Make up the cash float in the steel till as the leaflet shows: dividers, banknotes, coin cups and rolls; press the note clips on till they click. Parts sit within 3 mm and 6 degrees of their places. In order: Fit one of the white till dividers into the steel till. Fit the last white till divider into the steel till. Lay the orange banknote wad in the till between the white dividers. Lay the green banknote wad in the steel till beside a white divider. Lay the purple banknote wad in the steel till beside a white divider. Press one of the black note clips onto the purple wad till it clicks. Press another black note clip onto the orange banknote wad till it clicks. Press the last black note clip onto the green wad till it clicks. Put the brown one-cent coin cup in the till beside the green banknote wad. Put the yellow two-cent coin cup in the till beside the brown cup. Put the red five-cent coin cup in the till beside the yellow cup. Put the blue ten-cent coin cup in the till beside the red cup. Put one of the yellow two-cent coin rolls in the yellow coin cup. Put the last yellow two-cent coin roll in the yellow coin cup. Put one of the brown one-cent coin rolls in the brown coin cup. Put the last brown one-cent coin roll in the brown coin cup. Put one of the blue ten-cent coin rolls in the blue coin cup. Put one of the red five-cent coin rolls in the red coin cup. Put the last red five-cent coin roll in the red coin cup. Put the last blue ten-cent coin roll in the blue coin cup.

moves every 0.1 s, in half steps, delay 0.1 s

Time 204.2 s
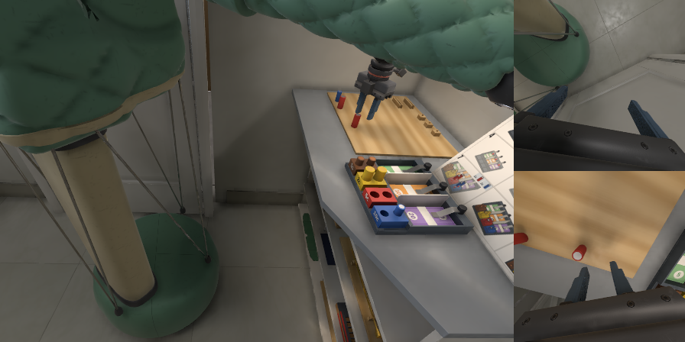C540 R595611460500600500555500417038e588525339 L342665478500600500422500563110e317565364

R498498537
R499496521
hold
R498496500
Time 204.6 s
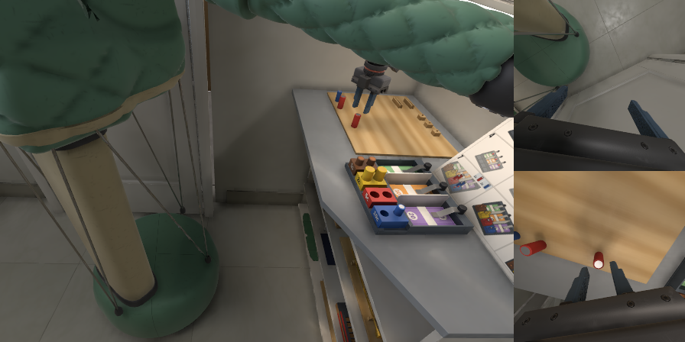C540 R596611469500600500555500417038e590530347 L342665478500600500422500563110e317565364

hold
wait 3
R495496497
R495496495
hold
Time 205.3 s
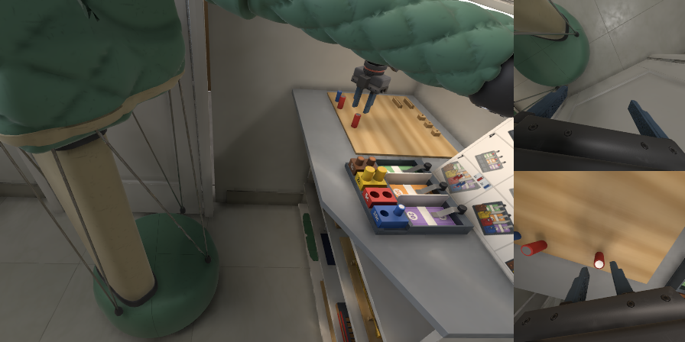C540 R596611469500600500556500417038e590530347 L342665478500600500422500563110e317565364

hold
hold
R498510502
R497526505
R497534503
